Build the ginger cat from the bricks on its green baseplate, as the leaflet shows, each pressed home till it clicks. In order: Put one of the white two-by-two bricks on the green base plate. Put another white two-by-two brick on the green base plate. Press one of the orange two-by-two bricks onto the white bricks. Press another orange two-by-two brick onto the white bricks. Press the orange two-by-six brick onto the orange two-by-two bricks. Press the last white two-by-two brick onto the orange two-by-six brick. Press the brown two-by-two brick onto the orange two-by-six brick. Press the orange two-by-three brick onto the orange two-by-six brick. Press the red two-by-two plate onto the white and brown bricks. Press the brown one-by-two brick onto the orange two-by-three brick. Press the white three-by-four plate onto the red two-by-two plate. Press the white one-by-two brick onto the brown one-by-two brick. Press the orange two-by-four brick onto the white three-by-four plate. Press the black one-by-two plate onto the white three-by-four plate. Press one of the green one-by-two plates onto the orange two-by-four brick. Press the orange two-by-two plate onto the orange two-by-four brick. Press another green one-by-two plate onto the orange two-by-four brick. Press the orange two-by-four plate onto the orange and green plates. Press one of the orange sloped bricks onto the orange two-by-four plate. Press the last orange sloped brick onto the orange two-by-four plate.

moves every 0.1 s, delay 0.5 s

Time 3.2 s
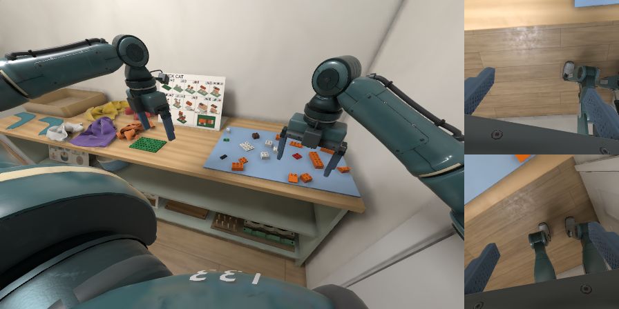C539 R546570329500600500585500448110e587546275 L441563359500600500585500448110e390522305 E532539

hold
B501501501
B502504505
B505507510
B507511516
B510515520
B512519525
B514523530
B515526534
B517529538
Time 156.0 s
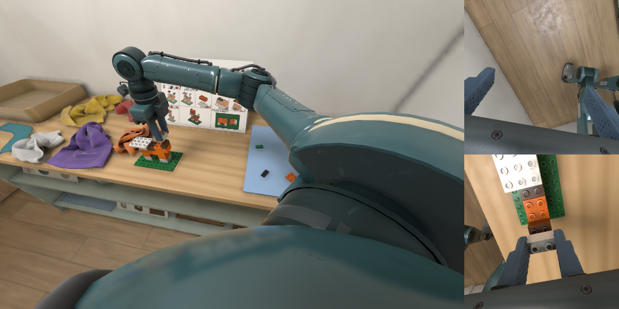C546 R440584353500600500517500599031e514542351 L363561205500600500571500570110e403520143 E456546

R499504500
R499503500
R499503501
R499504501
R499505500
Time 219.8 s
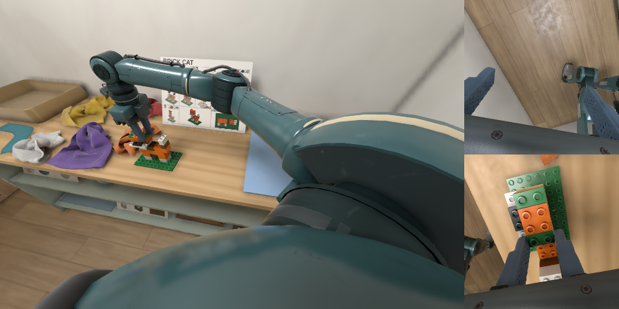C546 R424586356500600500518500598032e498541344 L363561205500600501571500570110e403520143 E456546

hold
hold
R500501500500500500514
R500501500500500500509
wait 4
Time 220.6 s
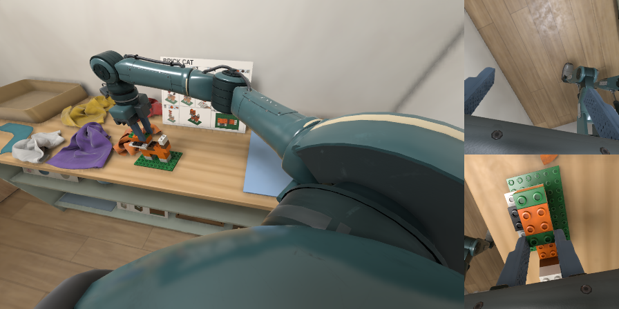C546 R424586356500600500518500598032e498541344 L363561205500600501571500570110e403520143 E456546

R501489501
R505480501500500500505
R521479501500501500500e521490512
R539486502e540495519
R552493504500502500500
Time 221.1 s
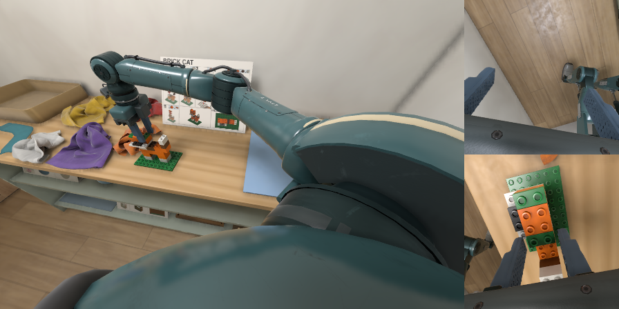C546 R424586356500600500518500598041e498541344 L363561205500600501571500570110e403520143 E456546

R556498504
R558500504500502499500
R558502504499502499500
R558503504499502500500
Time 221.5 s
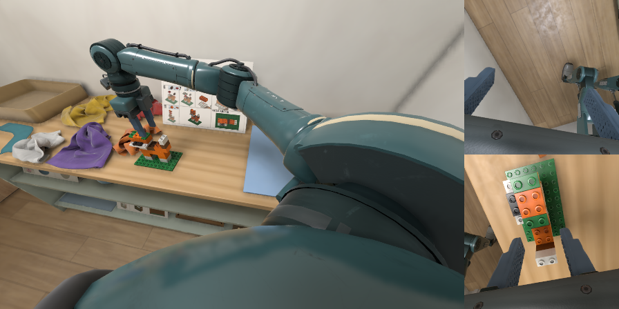C546 R431579357500600500519500598046e502538346 L363561205500600501571500570110e403520143 E456546

R559505504499502500500
R558506504e557500495
R557507503500501499500e555497491
R557508503500502499500
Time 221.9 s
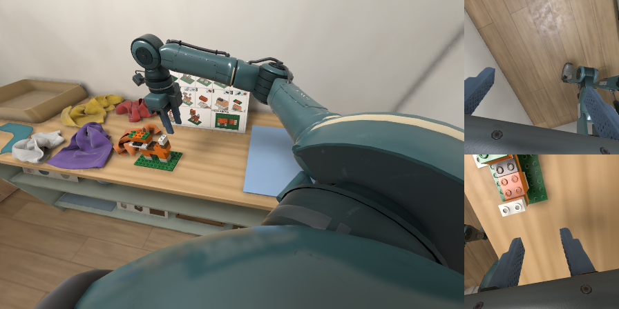C546 R454578359500600501522499598046e524539353 L363561205500600501571500570110e403520143 E456546

R557508504
R558508504499502500500
R558508504
R557507504500502499500
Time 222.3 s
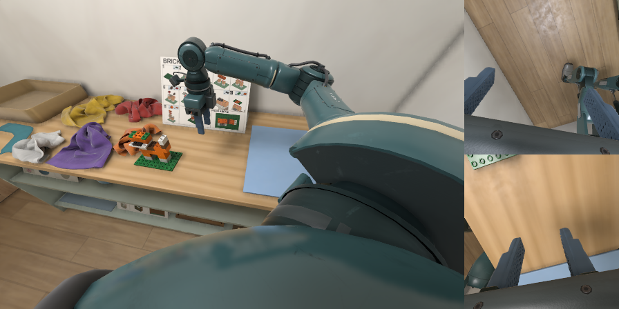C546 R478580361499600500524500597046e549541354 L363561205500600501571500570110e403520143 E456546

R557507504500502499500
R557507504
R556507503500502500500
R556507504
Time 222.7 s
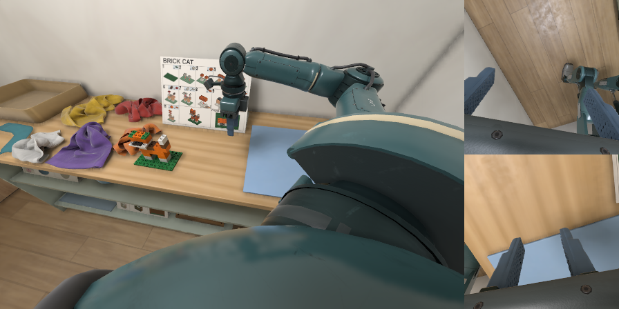C546 R502583363499600500527500596046e572540346 L363561205500600501571500570110e403520143 E456546

R558508504500502499500
R558508504499502499500
R557507503499502500500e519493466
R557507503500502500500e517495466
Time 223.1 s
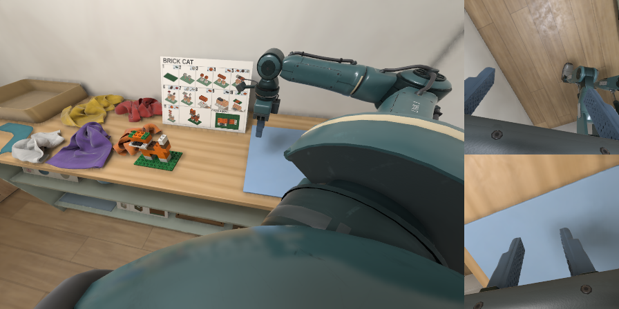C546 R527586365500600500529500596046e592537333 L363561205500600501571500570110e403520143 E456546

R557508504e513495470
R557508504500502499500e510495474
R557507504e508496477
R557507503500502499500e506500482
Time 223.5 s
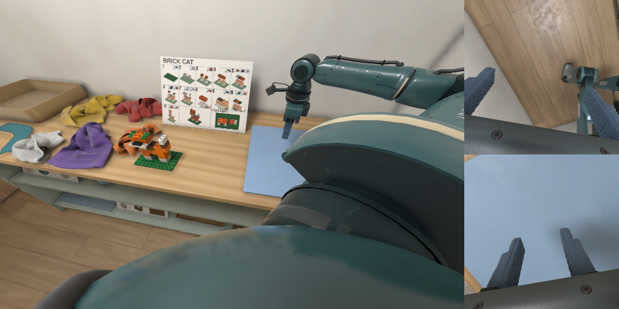C546 R551590367500600499531500595046e604532317 L363561205500600501571500570110e403520143 E456546

R557507503e504499486
R557508504500502500500e503500489
R556508503500502500500e502502494
R552510503e501504498
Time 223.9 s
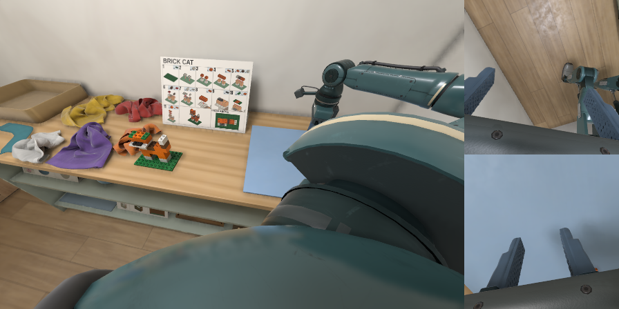C546 R575593368500600500534500594046e610530304 L363561205500600501571500570110e403520143 E456546

R546513503500502499500
R532516503
R518516502
R507511501
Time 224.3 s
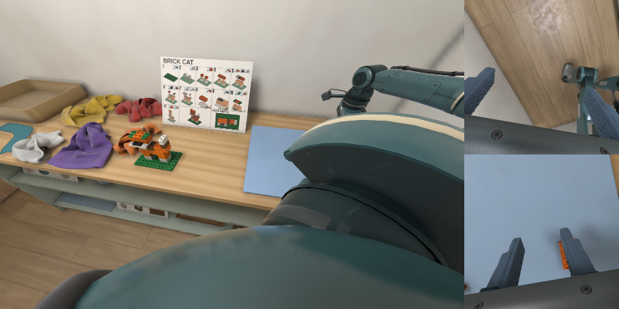C546 R599596370499600500536501593046e612530298 L363561205500600501571500570110e403521143 E456546

R502504500
hold
hold
R500507500
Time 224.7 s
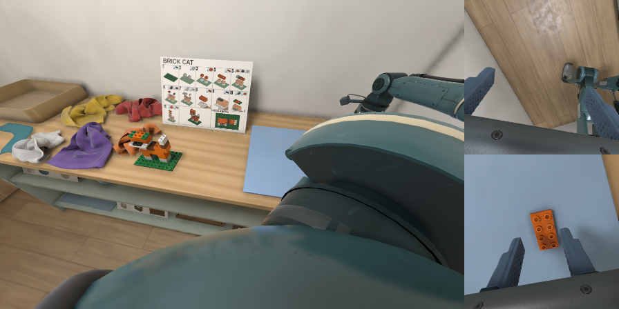C546 R616602372499600499538501592046e612531298 L363561205500600501571500570110e403520143 E456546

R501514500
R500517500
R500516499
R500512499
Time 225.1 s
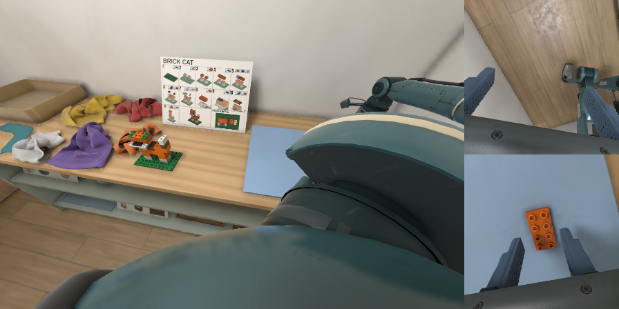C546 R617604372500600500538500592046e612532299 L363561205500600501571500570110e403520143 E456546

R500508500
R500504500
hold
R500500500
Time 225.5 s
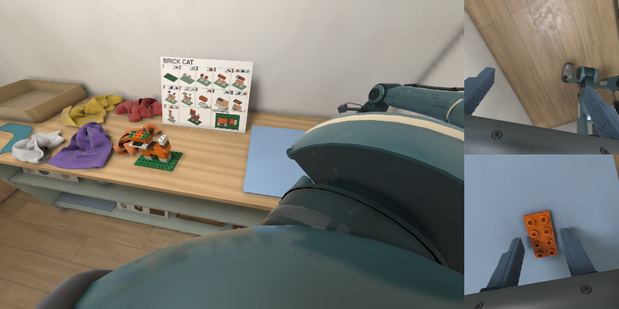C546 R617610372500600500538500592046e612533300 L363561205500600500571500570110e403520143 E456546

R500500500500500500460
R500500500500500500460
R500500500500500500461
hold
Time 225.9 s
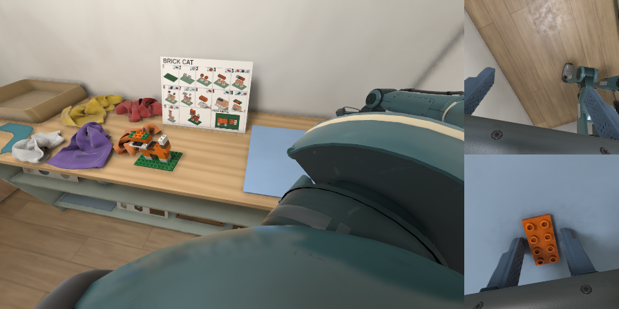C546 R617613371500600500538500592046e611534301 L363561205500600500571500570110e403520143 E456546

hold
hold
hold
hold
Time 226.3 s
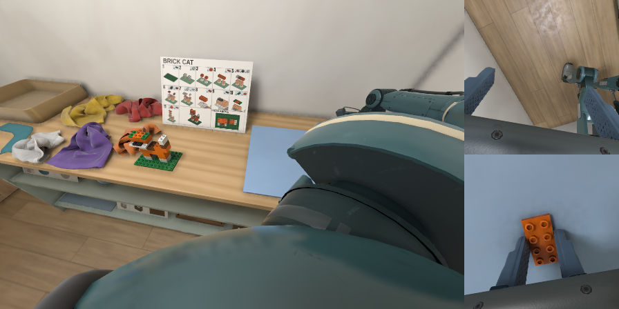C546 R617613371500600500538500592032e611534301 L363561205500600501571500570110e403520143 E456546

R500490500
R500481500
R500477500
R500480500
R500488500
R500496500
hold
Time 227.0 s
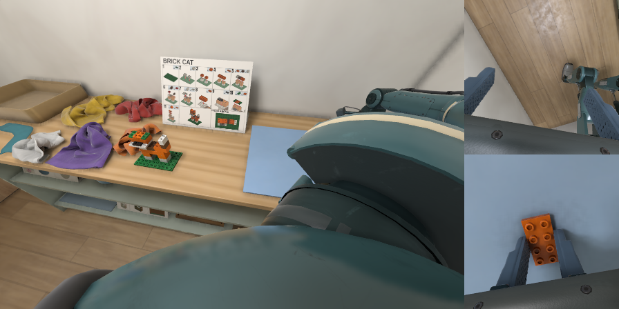C546 R617611371500600500538500592031e611534300 L363561205500600500571500570110e403520143 E456546

hold
R495492500
R488485499
R473483498500499500500
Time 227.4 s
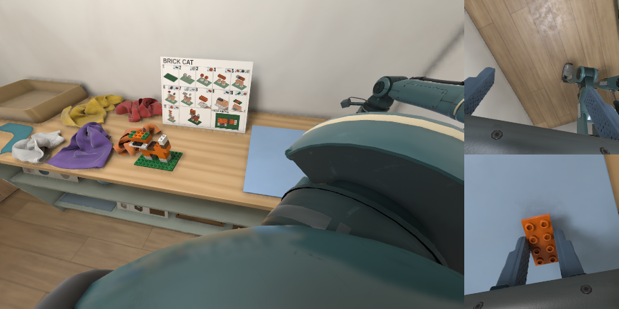C546 R617603372500600500538500592031e612531299 L363561205500600501571500570110e403520143 E456546

R458486498500498500500e501498495
R449490498
R446492498500499501500
R445493497500498501500
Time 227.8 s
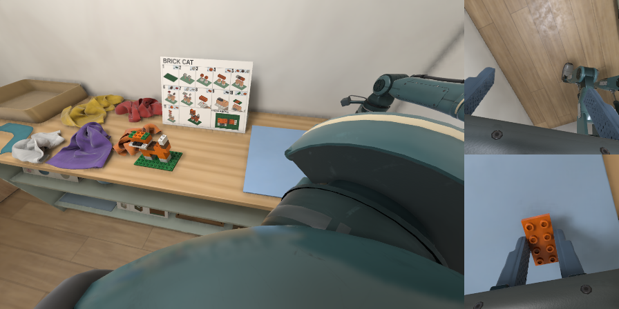C546 R616601371500600500538500592031e612531298 L363561205500600500571500570110e403520143 E456546

R445493497
R445493497500498500500
R445492497
R445492497500498501500
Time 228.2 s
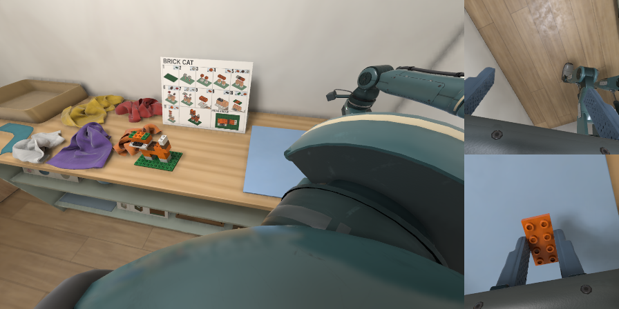C546 R598596370501600500537500593031e612530297 L363561205500600500571500570110e403520143 E456546

R445493498e490507526
R445493498500498501500e486510531
R445493497e483509533
R445492497500498500500e480509535
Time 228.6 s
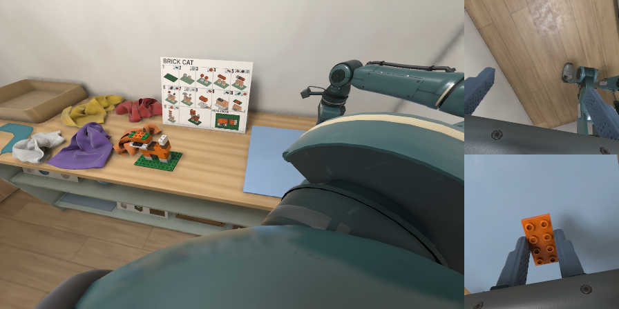C546 R575592368501600500534499594031e611529302 L363561205500600500571500570110e403520143 E456546

R446493497
R445493497500498501500
R445493497
R446492497500498500500
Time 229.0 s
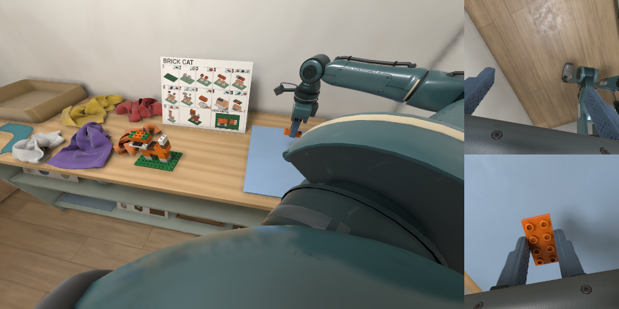C546 R551589367500600500532500595031e606531313 L363561205500600500571500570110e403520143 E456546

R445492497500498500500
R445493497
R445493497500499501500
R445493497500498500500
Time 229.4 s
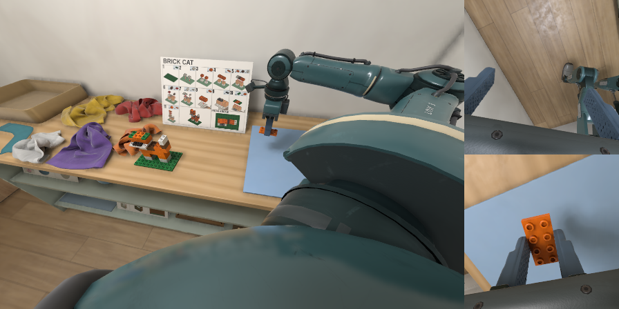C546 R528586365500600500529500596031e596535328 L363561205500600500571500570110e403520143 E456546

R445492497500498500500e450503522
R445493497500498500500e448499518
R446493497500498501500
R445493496500498501500
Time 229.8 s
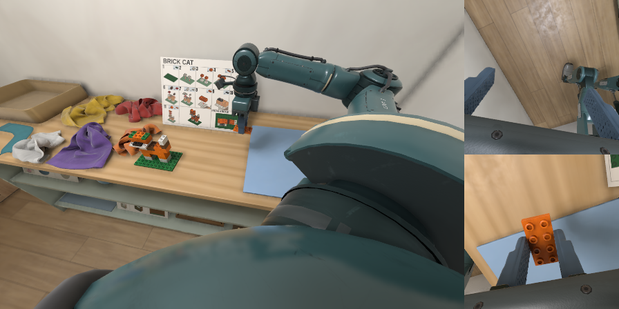C546 R505583364500600500527500596031e579540343 L363561205500600500571500570110e403520143 E456546

R445493497
R445494497501498500500
R445495497
R446496497501498501500
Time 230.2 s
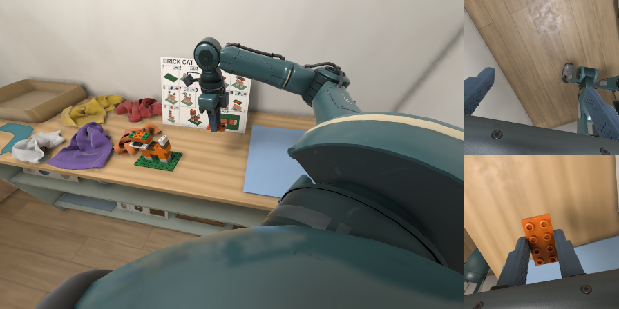C546 R482580362501600500525500597031e557541352 L363561205500600500571500570110e403520143 E456546

R446498497500498501500
R445499497
R445500497501499501500
R448503498501498501500
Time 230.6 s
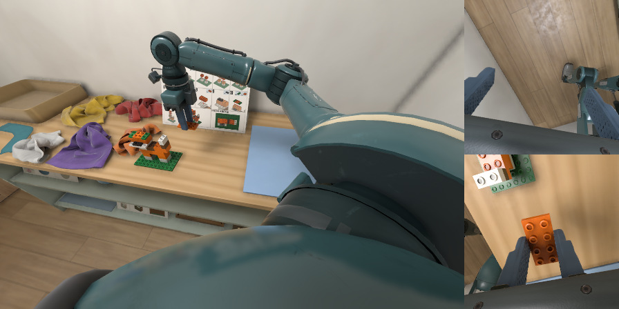C546 R458577360501600500522500598031e534541354 L363561205500600500571500570110e403520143 E456546

R454506498
R468512499
R484516500501499500500
R496512502
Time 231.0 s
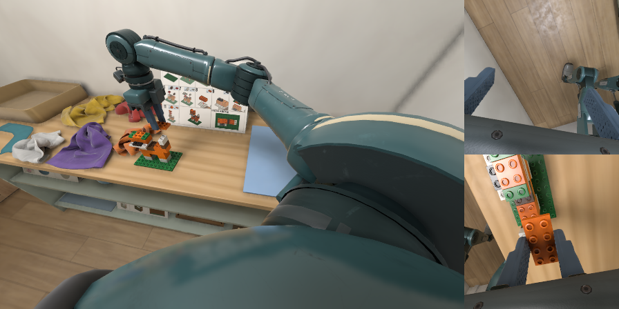C546 R435576359500600499520501598031e510538350 L363561205500600500571500570110e403520143 E456546

R499505501
hold
hold
hold
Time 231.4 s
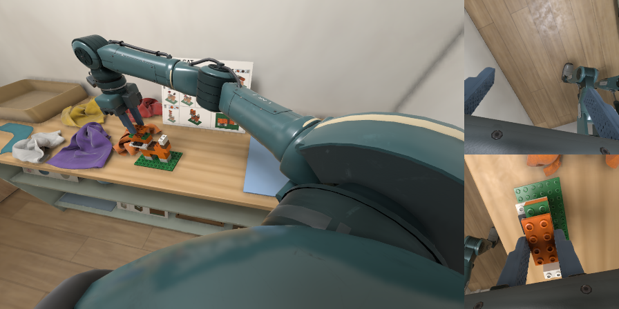C546 R419579357500600500519500598031e491536339 L363561205500600500571500570110e403520143 E456546

R500502501
R499503501
R499504500500501500500
R499503500
R499503501
R498504501
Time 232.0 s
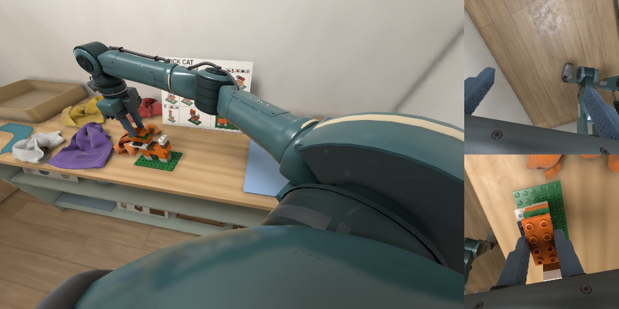C546 R418581357500600500518500598031e489538338 L363561205500600501571500570110e403520143 E456546

R499507500
R499511500e503501501
R500516500e503503502
R500519500e502509501 Le501497500
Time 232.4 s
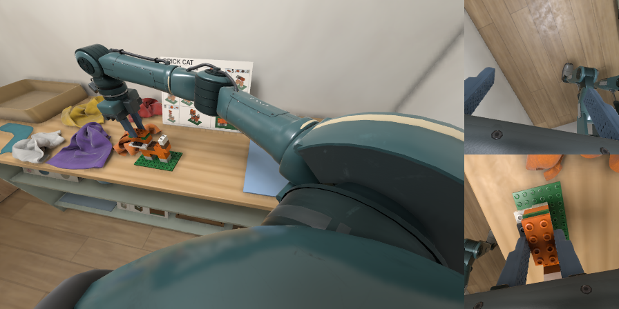C546 R418583358500600500519500598031e489538338 L363561205500600501571500570110e403520143 E456546

R500520500
R500517500
R500507500
R500501500
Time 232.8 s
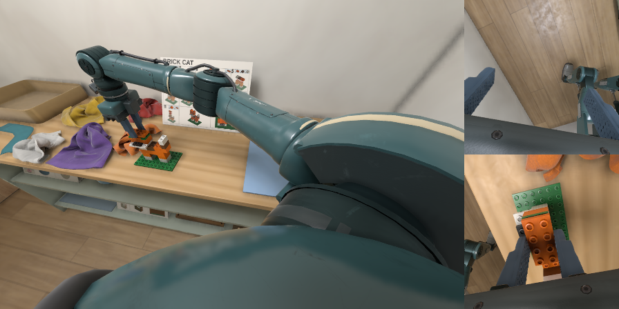C546 R417583358500600500519500598031e488538338 L363561205500600501571500570110e402521143 E456546

R500500500
hold
hold
R500500500500500500514
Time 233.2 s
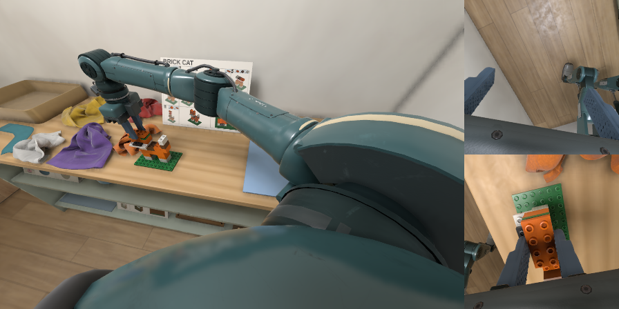C546 R417585358499600501519500598031e489539338 L363561205500600501571500570110e403520143 E456546

R500500500500500500506
hold
hold
R500495500
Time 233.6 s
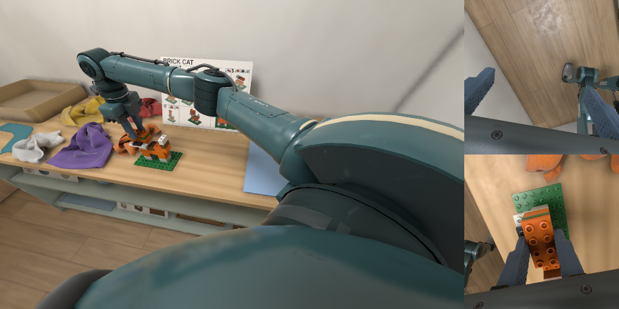C546 R417585358500600500519500598031e489538337 L363561205500600501571500570110e403520143 E456546

R501487500
R501486500
R500491500
hold
hold
